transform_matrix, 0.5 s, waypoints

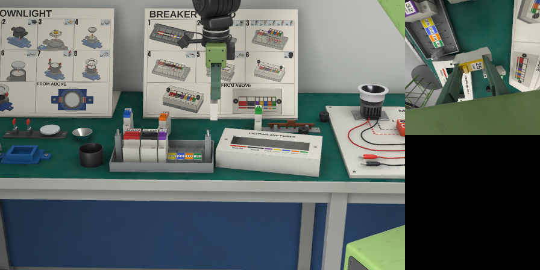R 933 31 123, 1 0 -100, 89 -46 1, 44. Base. Camera -426 755 744, 81 -41 -43, -45 -89 0
matrix: 0.462 0.887 0.006 0.933 0.887 -0.462 -0.005 0.031 -0.001 0.008 -1.000 0.123; gripper: 0.044
base: 0.000 0.000 0.000

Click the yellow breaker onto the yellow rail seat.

matrix: 0.470 0.883 0.004 0.892 0.883 -0.470 0.004 0.145 0.005 0.002 -1.000 0.145; gripper: 0.033
